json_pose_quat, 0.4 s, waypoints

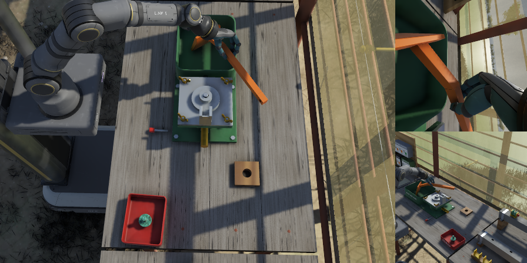R 617 152 145, 26 -43 -87, 85 52 -1, 15, tips 13 24 104, 18 51 106, 4 52 105. Base. Camera 531 -585 1224, -1 39 -92, 100 2 0
{"arm": {"position": [0.617, 0.152, 0.145], "rotation": [0.225, 0.470, 0.844, -0.129], "gripper": 0.015, "thumb": [0.013, 0.024, 0.104], "index": [0.018, 0.051, 0.106], "middle": [0.004, 0.052, 0.105]}, "base": [0.000, 0.000, 0.000]}

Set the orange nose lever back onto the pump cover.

{"arm": {"position": [0.581, 0.147, 0.164], "rotation": [0.252, 0.568, 0.760, -0.190], "gripper": 0.000, "thumb": [0.016, 0.045, 0.097], "index": [0.017, 0.037, 0.100], "middle": [0.004, 0.046, 0.102]}}
